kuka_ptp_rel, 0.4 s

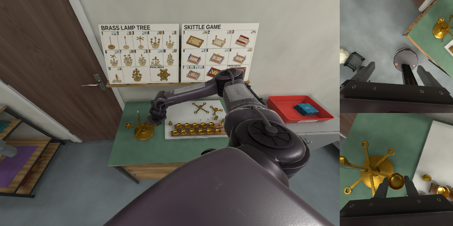R joints 75 54 -102 101 -52 -33 141, 525 -253 120, 40 -8 -91, -20 -98 -1, 40. L joints 162 38 -136 111 -81 50 144, 415 232 503, 0 0 -100, 0 -100 0, 110. Torso joints 845. Base. Head -39 50. Camera 116 -49 752, 50 -40 -77, -62 -78 0

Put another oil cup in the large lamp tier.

R: PTP_REL {A1 -2.54, A2 -1.15, A3 -0.88, A4 -2.72, A5 4.02, A6 -0.51, A7 -2.48}
R: GRIP(30.6)
